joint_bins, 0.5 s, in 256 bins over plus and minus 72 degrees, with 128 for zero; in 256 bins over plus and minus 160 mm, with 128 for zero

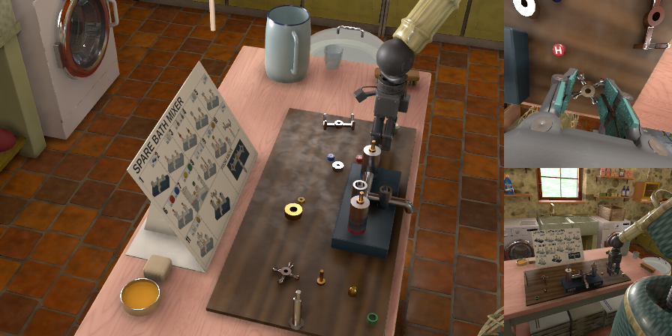R joints 160 31 7 128 -49 -44 50, 560 -303 913, 0 0 -100, -25 -97 0, 47. Torso joints 515. Base. Camera 796 1008 1925, 6 -75 -65, -100 -7 0

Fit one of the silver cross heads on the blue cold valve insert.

134 133 145 122 134 106 99 86 129 128 128 128
